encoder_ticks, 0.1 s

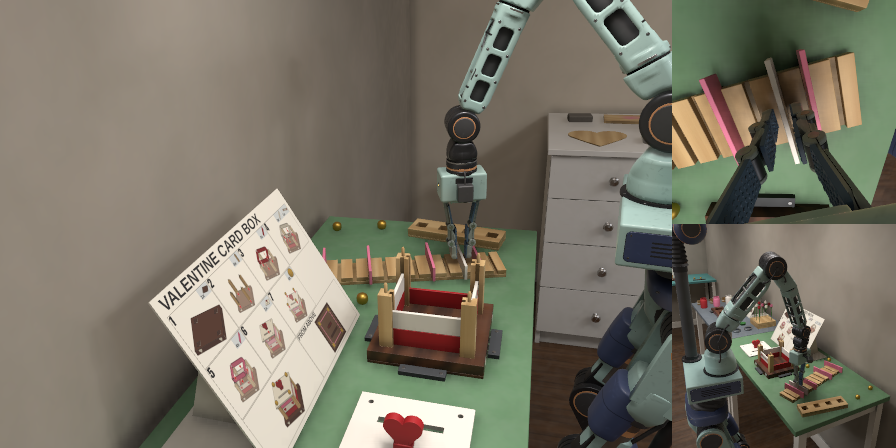R joints 11 33 15 127 -22 23 87, 406 12 874, -1 0 -100, -91 -42 1, 18. Torso joints 407. Base. Camera 125 1183 1464, 41 -82 -40, -90 -42 -6
2177,2426,2221,3488,1799,2314,3040,18,407,0,0,2048

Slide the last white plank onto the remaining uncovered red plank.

2166,2441,2209,3487,1792,2297,3047,18,407,0,0,2048
